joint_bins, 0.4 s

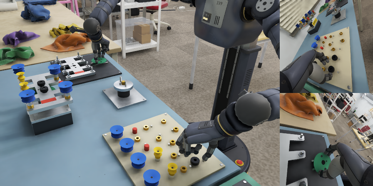R joints 96 37 -121 77 -87 101 -13, 529 -350 36, 0 0 -100, -64 -77 0, 57, tips 15 8 125, 24 79 125, 6 82 125, -10 40 60, -21 40 54. L joints 33 56 -18 75 89 -79 -58, 544 431 41, 0 0 -100, -58 82 0, 35, tips 15 -22 124, 24 -72 125, 6 -72 125, -10 -40 66, -21 -39 60. Torso joints 651. Base. Camera 934 791 547, -42 -74 -52, -87 49 1

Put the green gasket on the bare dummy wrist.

139 120 130 153 117 132 115 112 128 128 128 128 128 128 128 128 128 128 129 127 128 129 127 128 128 128 128 128 128 128 95 128 128 128 128 128 128 128 128 128 128 128 128 128 128 128 128 128 128 128
